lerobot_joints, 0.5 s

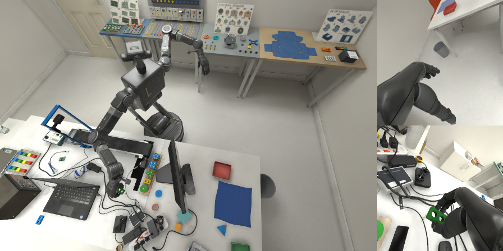R joints 12 74 8 84 37 -90 70, 392 -697 131, 0 0 -100, 14 -99 0, 26, tips 15 25 124, 23 67 125, 6 66 125, -10 42 56, -22 42 51. L joints 77 130 -72 124 124 -54 -38, 247 475 209, 0 0 -100, -91 42 0, 96, tips 15 12 123, 21 -106 124, 4 -106 125, -13 -107 122, -28 -104 102. Torso joints 219. Base. Camera 826 -455 1163, -30 36 -88, 80 60 -3
{"right_j1.pos": 12.1, "right_j2.pos": 73.8, "right_j3.pos": 8.2, "right_j4.pos": 84.2, "right_j5.pos": 36.8, "right_j6.pos": -89.9, "right_j7.pos": 70.1, "right_grip.pos": 27, "right_thumb_x.pos": 15.1, "right_thumb_y.pos": 25.3, "right_thumb_z.pos": 124.1, "right_index_x.pos": 23.3, "right_index_y.pos": 66.6, "right_index_z.pos": 125.2, "right_middle_x.pos": 6.0, "right_middle_y.pos": 66.2, "right_middle_z.pos": 125.2, "right_ring_x.pos": -10.1, "right_ring_y.pos": 42.2, "right_ring_z.pos": 56.1, "right_little_x.pos": -21.8, "right_little_y.pos": 41.8, "right_little_z.pos": 51.2, "left_j1.pos": 77.0, "left_j2.pos": 130.2, "left_j3.pos": -72.1, "left_j4.pos": 124.0, "left_j5.pos": 123.6, "left_j6.pos": -53.9, "left_j7.pos": -37.6, "left_grip.pos": 100, "left_thumb_x.pos": 15.0, "left_thumb_y.pos": 12.0, "left_thumb_z.pos": 123.1, "left_index_x.pos": 21.1, "left_index_y.pos": -105.7, "left_index_z.pos": 124.2, "left_middle_x.pos": 4.0, "left_middle_y.pos": -106.2, "left_middle_z.pos": 125.3, "left_ring_x.pos": -12.5, "left_ring_y.pos": -106.9, "left_ring_z.pos": 121.5, "left_little_x.pos": -28.1, "left_little_y.pos": -104.4, "left_little_z.pos": 102.2, "t1.pos": 219.2, "forward.pos": 0.0, "left.pos": 0.0, "turn_left.pos": 0.0}

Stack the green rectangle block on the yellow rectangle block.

{"right_j1.pos": 12.3, "right_j2.pos": 73.9, "right_j3.pos": 7.9, "right_j4.pos": 84.3, "right_j5.pos": 36.8, "right_j6.pos": -90.1, "right_j7.pos": 70.2, "right_grip.pos": 12, "right_thumb_x.pos": 16.1, "right_thumb_y.pos": 41.0, "right_thumb_z.pos": 120.2, "right_index_x.pos": 22.5, "right_index_y.pos": 59.0, "right_index_z.pos": 123.4, "right_middle_x.pos": 5.7, "right_middle_y.pos": 57.8, "right_middle_z.pos": 122.3, "right_ring_x.pos": -10.5, "right_ring_y.pos": 41.7, "right_ring_z.pos": 56.6, "right_little_x.pos": -21.1, "right_little_y.pos": 41.0, "right_little_z.pos": 52.0, "left_j1.pos": 77.0, "left_j2.pos": 130.2, "left_j3.pos": -72.2, "left_j4.pos": 123.8, "left_j5.pos": 123.6, "left_j6.pos": -53.9, "left_j7.pos": -37.8, "left_grip.pos": 100, "left_thumb_x.pos": 15.0, "left_thumb_y.pos": 12.0, "left_thumb_z.pos": 123.1, "left_index_x.pos": 21.1, "left_index_y.pos": -105.7, "left_index_z.pos": 124.2, "left_middle_x.pos": 4.0, "left_middle_y.pos": -106.2, "left_middle_z.pos": 125.3, "left_ring_x.pos": -12.5, "left_ring_y.pos": -106.9, "left_ring_z.pos": 121.5, "left_little_x.pos": -28.1, "left_little_y.pos": -104.4, "left_little_z.pos": 102.2, "t1.pos": 219.2, "forward.pos": 6.2, "left.pos": 13.4, "turn_left.pos": -0.8}
